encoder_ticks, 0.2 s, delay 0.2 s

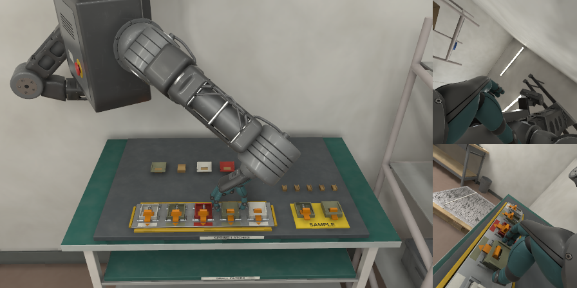R joints 41 56 -88 102 91 -69 -112, 257 -233 55, -1 -2 -100, -87 48 0, 66, tips 15 6 124, 24 87 125, 7 87 125, -10 42 58. L joints -54 13 -7 138 155 -81 13, 146 147 518, -40 -20 90, -79 57 -22, 96, tips 15 12 123, 21 -106 124, 4 -106 125, -13 -107 122. Torso joints 566. Base. Camera -231 -990 873, 42 73 -54, 87 -50 0
2513,2686,1042,3214,3080,1259,779,66,15,6,124,24,87,125,7,87,125,-10,42,58,1428,2191,1972,3619,3806,1131,2191,96,15,12,123,21,-106,124,4,-106,125,-13,-107,122,566,0,0,2048

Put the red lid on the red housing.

2516,2690,1044,3221,3081,1256,783,68,15,6,124,24,88,125,7,88,125,-10,41,65,1429,2191,1972,3619,3806,1131,2191,96,15,12,123,21,-106,124,4,-106,125,-13,-107,122,566,0,0,2048
